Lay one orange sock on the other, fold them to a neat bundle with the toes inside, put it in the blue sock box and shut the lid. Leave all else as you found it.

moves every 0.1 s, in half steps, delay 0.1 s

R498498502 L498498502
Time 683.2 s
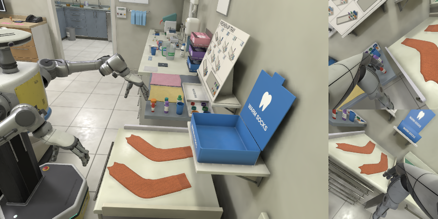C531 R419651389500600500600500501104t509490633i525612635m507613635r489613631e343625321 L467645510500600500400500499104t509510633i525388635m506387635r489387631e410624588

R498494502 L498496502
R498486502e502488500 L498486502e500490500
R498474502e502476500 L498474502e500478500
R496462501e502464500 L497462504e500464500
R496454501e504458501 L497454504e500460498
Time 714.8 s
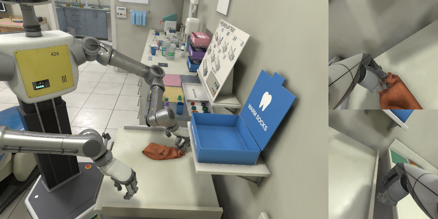C531 R475663366501600500595499468022t515532634i525570636m507570635r489570631e374582343 L536687449496600499401495486004t516463635i524444636m507442636r489448632e492616531

Lt502485496i499509497m500504498
Lt504470489i497516493m499507495
L494492499500502500500t506457480i495522489m499510493
L484476497500504498500t506458479m499512493
L474460496501508496500t505459480i491519491
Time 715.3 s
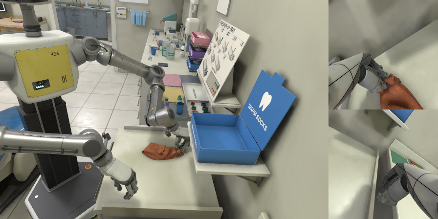C531 R475663366501600500595499468022t515532634i525570636m507570635r489570631e374582343 L535686449496600499401496487000t517461635i526446636m507443635r489448632e492616532

L465442494501510496500t505460480i493522489
L456434494500512498500t505461480m498512494
L450438493502518500500t505460480m498513494
L446450495503522505500t505460480e508468512
L448464497503524509500t505460480
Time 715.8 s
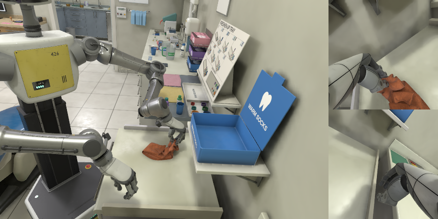C531 R475663366501600500595499468022t515532634i525570636m507570635r489570631e374582343 L524672447497600500400497501000t517461635i525446636m509443636r489448632e494609536

L448476497502524511500t505460480
L448482497502526513500t505460480
L447484499500524512500t505460480
L445492501500522512500t505460480
L444506505502518513500t505460480
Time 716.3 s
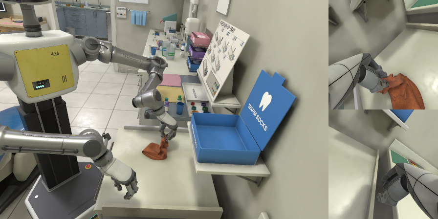C531 R475663366501600500595499468022t515532634i525570636m507570635r489570631e374582343 L511667447488599503403488522000t517461635i525446636m509444636r489448632e494605541

L450524508502512511500t505460480
L456536511503506509500t505460480
L461538512503502509500t505460480
L470530509501500506500t505462481i494521489m497511494
L483516505t503476490i498508496m498503497r500494500
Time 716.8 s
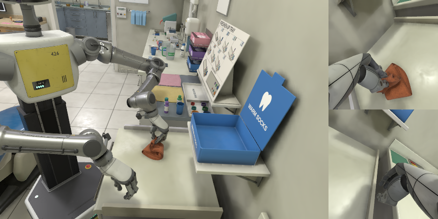C531 R475663366501600500595499468022t515532634i525570636m507570635r489570631e374582343 L500675450481598506406480527000t517460635i525446636m509444636r489448632e492609543

Lt500497498i499493499m498492499r500486500
Lt499508500i500486500m499488500r500480502
Lt498511500i499485499m498488499r500487500
Lt498512500i499487499m499492500
Lt499504500i499496500m500497500
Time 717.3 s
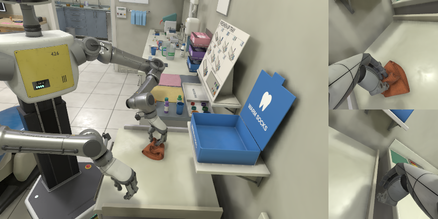C531 R475663366501600500595499468022t515532634i525570636m507570635r489570631e374582343 L500676450480598506406480527023t515469634i525429635m506430635r489430632e492610543

Li500501500m500501500
L489498504
L468500511t500499500i500502500m500501500e500500502
L448502517t499503500i500496500m500496500r500496500
L437498522t499507500i500493500m500492500r500492500
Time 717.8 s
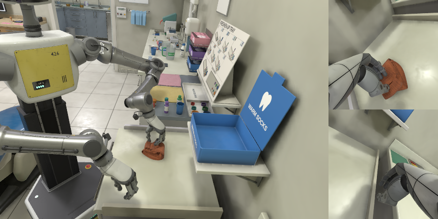C531 R475663366501600500595499468022t515532634i525570636m507570635r489570631e374582343 L494676451481598505406480527024t515469634i525430635m506430635r489429631e491610544

L440482520t498510500i500489500m500490500r500489500
L459446511500506500500t498511500i500489500m500489500r500489500
L483430503500514500500t498511500i500489501m500489501r500489500
L499452496498526500500t498511500i500489500m500489500r500489500
L505482493496534497500t498511500i500489500m500489500r500489500
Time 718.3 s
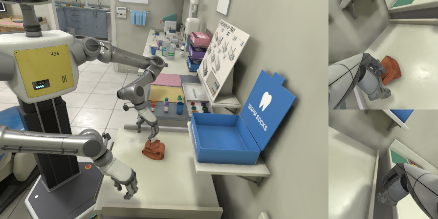C531 R475663366501600500595499468022t515532634i525570636m507570635r489570631e374582343 L486666454482598506409481536056t513485634i525413636m506413636r489412632e491605548

L509496493496538497500t498511500i500489500m500489500r500489500
L509498493494538497500t498511500i500489500m500489500r500489500e499474518
L509498493494536497500t498512499i500489500m500489500r500489500
L509498493494536497500t498512499i500489500m500489500r500489500
L507498493494536497500t498511499i500489499m500488500r500489500
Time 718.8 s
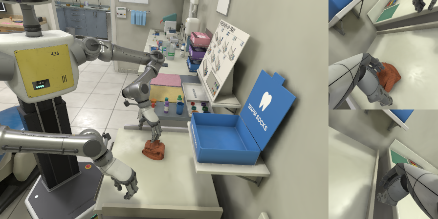C531 R475663366501600500595499468022t515532634i525570636m507570635r489570631e374582343 L489666452487599508426485565091t510503634i525395636m506396635r489395632e491599553

L507498493494536497500t499508499
L507498493492538497500
L509498493492538497500
L509498495494536497500
L509498493494536497500
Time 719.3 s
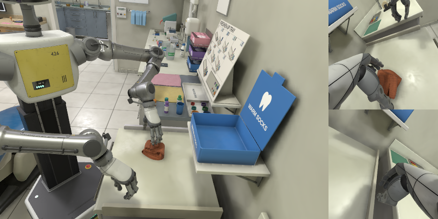C531 R475663366501600500595499468022t515532634i525570636m507570635r489570631e374582343 L492666450492599507451490587104t509510633i525388635m506387635r489387632e490594556

L509498493494536497500
L507498493494536497500
L507498495494536497500
L509498493494538497500
L509498493494538497500
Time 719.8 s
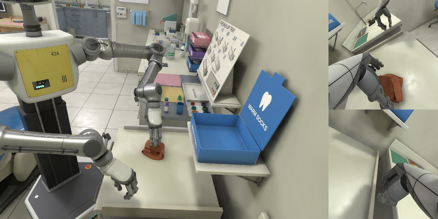C531 R475663366501600500595499468022t515532634i525570636m507570635r489570631e374582343 L495666449497600504483496598104t509510633i525388635m506387635r489387632e491588556

L507498493494536497500
L507500495496534497500
L507508495496530497500
L503528496496518499500
L498538500498508500500
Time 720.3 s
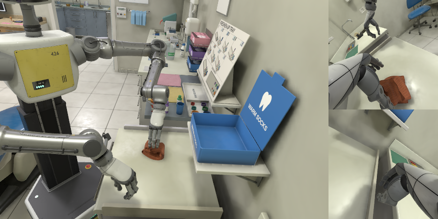C531 R475663366501600500595499468022t515532634i525570636m507570635r489570631e374582343 L497669447499600500510500599104t509510633i525388635m506387635r489387632e493585553

L498524500
hold
hold
L497516508
L498536512e501516494
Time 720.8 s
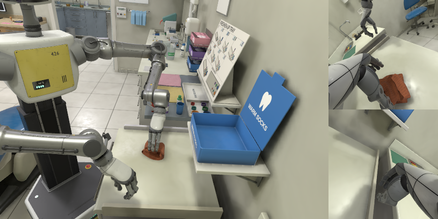C531 R475663366501600500595499468022t515532634i525570636m507570635r489570631e374582343 L498674447499600500511500599104t509510633i525388635m506387635r489387632e493587552

L498548510500500498500
L498548502t501495501i500504501m500502500r500501500
L496548499t501492501i500508501m500505500r500505500
L498542500t502489501i500511501m500508500r500508500
L498524502t502489500i500511500m500510500r500510500
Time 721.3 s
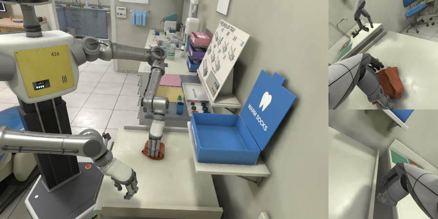C531 R475663366501600500595499468022t515532634i525570636m507570635r489570631e374582343 L498686448500600500511500599093t510503634i525396636m506392635r489392632e493595550

Lt502489500i500510500m500511500r500510500
Lt502489500i500510500m500512500r500511500
Lt502489500i500511500m500512500r500511500
Lt501495500i500510500m500512500r500511500
Lt501496500i500504500m500505500r500504500
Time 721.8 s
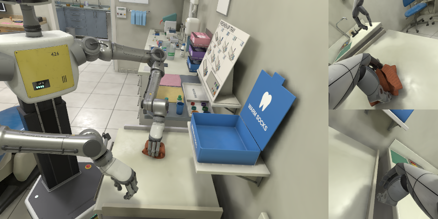C531 R475663366501600500595499468022t515532634i525570636m507570635r489570631e374582343 L498687449500600500511500599061t512487634i525412636m506409635r489409632e493596551

Lt501497500i500503500m500505500r500504500
Lm500504500r500504500
Lt500494500i500505500m500502500r500506500
L496500499t501480497i499513498m500506499r500508500
Lt503468493i499520496m500510498r500507500
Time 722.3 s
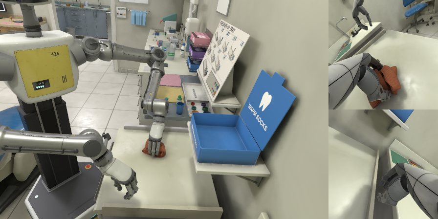C531 R475663366501600500595499468022t515532634i525570636m507570635r489570631e374582343 L498687448500600500511500599048t514480634i525419635m506414635r489416632e493596551

Lt502477495i499515497r500507499
Lt500492499i500507499m500507500r500508499
Lt498503502i500502501m500505501r500509500
Lt498506502i500501501m500503501r500508500
Lt498504502r500507500
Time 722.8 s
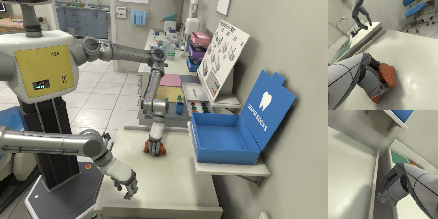C531 R475663366501600500595499468022t515532634i525570636m507570635r489570631e374582343 L498687448500600500511500599022t516466632i524431634m506425635r489427632e493596550

Lt499503501m500502500r500506500
Lt499502501
hold
Lt499501500
Lr500502499
L498494500500498500500t500501500
L497472493500494500500i501499500
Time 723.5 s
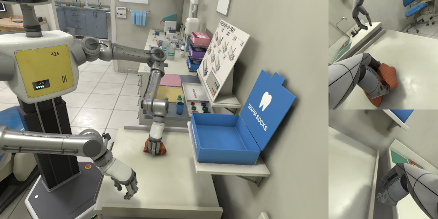C531 R475663366501600500595499468022t515532634i525570636m507570635r489570631e374582343 L498687448500600500511500599027t515472634i524431634m506426635r489431632e493596551

L496448487500488500500i501499501
L495426481500484500500
L494414477500482500500
L495408473500480500500
L497408473500478500500r500501500
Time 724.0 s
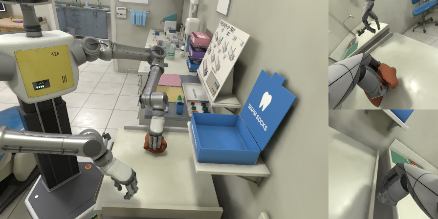C531 R475663366501600500595499468022t515532634i525570636m507570635r489570631e374582343 L497672444500600500499500600028t515472634i525430635m506427635r489432631e493591552

L497406471498476498500
L497406469498474498500
L498400465496472497500e512472476
L498398463494468497500
L498398463495464495500
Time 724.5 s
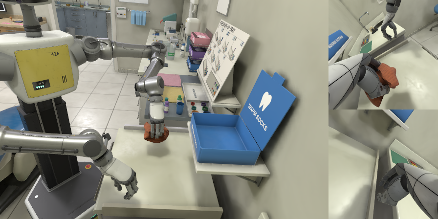C531 R475663366501600500595499468022t515532634i525570636m507570635r489570631e374583343 L498647436501600498475502597028t515472634i525430635m506427635r489433631e495584549

L498400463495464495500
L499402461495464495500
L501402462495464495500
L499404461495464495500
L499404461495464493500
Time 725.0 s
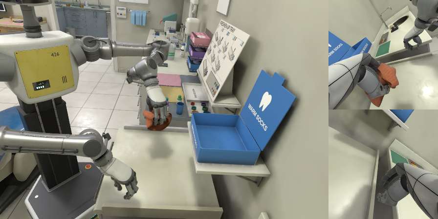C531 R475663366501600500595499468022t515532634i525570636m507570635r489570631e374582343 L499621426506600494445508583028t515472634i525430635m506427635r489433631e499579537

L499404459495464493500
L499402459495464495500e512460417
L505402458495462495500
L516406456495464493500
L535416451495468493500
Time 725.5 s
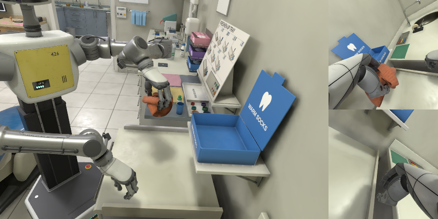C531 R475663366501600500595499468022t515532634i525570636m507570635r489570631e374582343 L500597416513599492421515559028t515472634i525430635m506427635r489433631e501569516

L556426449495472495500
L576446450497478495500
L589466455499486496500e494486450
L599484458498492498500e496496465
L604496463e496502465
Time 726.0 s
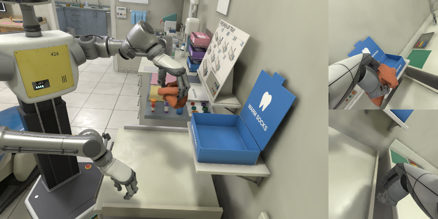C531 R475663365501600500595499468022t515532634i525570636m507570635r489570631e374582343 L519582403517598492411519542028t515472634i525430635m506427635r489433631e500564502

L606502464
L604504463
L603506465
L597506468
L579504475
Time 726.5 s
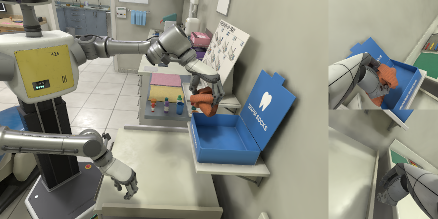C531 R475663365501600500595499468022t515532634i525570636m507570635r489570631e374582343 L546583393516598493411518541028t515472634i525430635m506427635r489433631e498565491

L556502483
L528500493
L508500499
hold
hold
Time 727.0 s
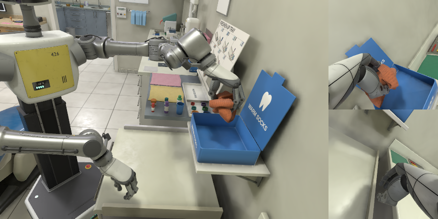C531 R475663365501600500595499468022t515532634i525570636m507570635r489570631e374582343 L556583389517598492411519541028t515472634i525430635m506427635r489433631e497565486

hold
L498500502500500498500
L498500502
hold
hold
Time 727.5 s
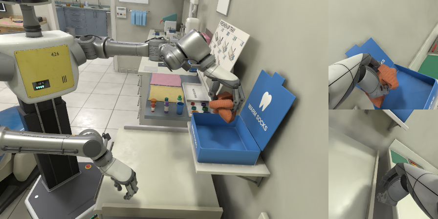C531 R475663365501600500595499468022t515532634i525570636m507570635r489570631e374582343 L556584389518598492411520541028t515472634i525430635m506427635r489433631e497565486

hold
L498502502
L498516502e499508494
L498534502e501516496
L500548502e502526498
L500556502e504530503
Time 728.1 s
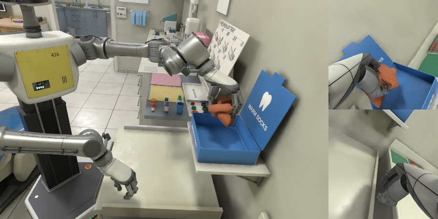C531 R475663365501600500595499468022t515532634i525570636m507570635r489570631e374582342 L557590389518598492411520541028t515472634i525430635m506427635r489433631e498568488

L499560504
L499562504
L498562502
L498558500
L498552502
